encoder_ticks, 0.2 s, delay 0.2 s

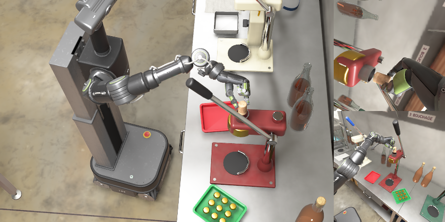R joints 140 21 58 63 -104 -63 -7, 661 -159 520, 44 -77 -47, 88 47 5, 15, tips 17 28 114, 19 67 113, 6 51 62, -12 48 55, -26 46 51. Torso joints 845. Camera 763 -991 1916, -21 45 -86, 95 30 -8
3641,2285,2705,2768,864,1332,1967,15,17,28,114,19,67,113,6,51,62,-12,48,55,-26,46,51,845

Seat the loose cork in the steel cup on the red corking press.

3641,2296,2692,2801,851,1340,1996,0,22,55,104,21,49,109,6,51,61,-12,48,55,-25,46,51,845
